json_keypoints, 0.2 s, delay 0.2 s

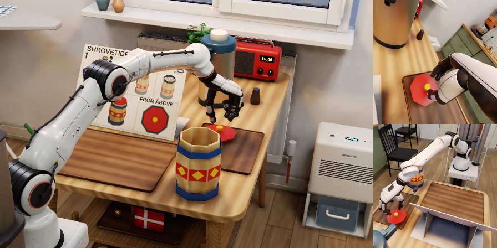R 827 -342 835, 0 0 -100, 70 -72 0, 43, tips 21 34 176, 34 99 178, 9 99 178, -14 57 94, -30 55 85. Base. Camera -979 -695 1772, 85 23 -47, 28 -96 4
{"arm": {"points": [826.7, -342.0, 955.3, 804.8, -319.5, 835.3, 848.9, -364.9, 835.4], "thumb": [21.3, 34.1, 176.3], "index": [33.8, 98.7, 177.9], "middle": [9.0, 98.7, 177.9], "ring": [-14.4, 57.1, 94.1], "little": [-29.9, 55.2, 84.5]}, "base": [0.0, 0.0, 0.000]}

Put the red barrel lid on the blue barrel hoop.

{"arm": {"points": [823.7, -338.2, 924.8, 802.4, -316.6, 804.5, 846.7, -361.4, 805.1], "thumb": [21.4, 34.1, 176.1], "index": [33.7, 98.2, 177.9], "middle": [8.9, 98.4, 177.6], "ring": [-13.8, 57.2, 93.7], "little": [-29.7, 55.3, 83.9]}}
